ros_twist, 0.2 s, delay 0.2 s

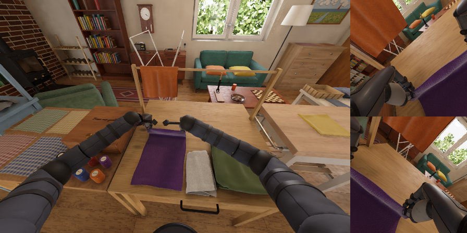R 629 -47 891, 11 0 -99, 99 -5 11, 0, tips 15 35 125, 21 50 125, 2 51 125, -12 47 122, -28 49 110. L 653 162 890, 11 -2 -99, -98 18 -11, 0, tips 16 -36 125, 22 -51 126, 4 -51 126, -13 -47 122, -27 -48 109. Base. Head 0 41. Camera 134 0 1437, 75 0 -66, 0 -100 0

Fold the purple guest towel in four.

right_twist: {linear: {x: -0.158, y: 0.022, z: 0.041}, angular: {x: -0.01, y: -0.14, z: 0.00}}
right_gripper: {position: 0.000}
right_thumb: {thumb_x: 0.000, thumb_y: 0.000, thumb_z: 0.000}
right_index: {index_x: 0.000, index_y: 0.000, index_z: 0.000}
right_middle: {middle_x: 0.000, middle_y: 0.000, middle_z: 0.000}
right_ring: {ring_x: 0.000, ring_y: 0.000, ring_z: 0.000}
right_little: {little_x: 0.000, little_y: 0.000, little_z: 0.000}
left_twist: {linear: {x: -0.159, y: 0.021, z: 0.042}, angular: {x: -0.02, y: -0.10, z: 0.01}}
left_gripper: {position: 0.000}
left_thumb: {thumb_x: 0.000, thumb_y: 0.000, thumb_z: 0.000}
left_index: {index_x: 0.000, index_y: 0.000, index_z: 0.000}
left_middle: {middle_x: 0.000, middle_y: 0.000, middle_z: 0.000}
left_ring: {ring_x: 0.000, ring_y: 0.000, ring_z: 0.000}
left_little: {little_x: 0.000, little_y: 0.000, little_z: 0.000}
cmd_vel: {linear: {x: 0.000, y: 0.000}, angular: {z: 0.00}}
head: {pan: 0.00, tilt: 0.00}
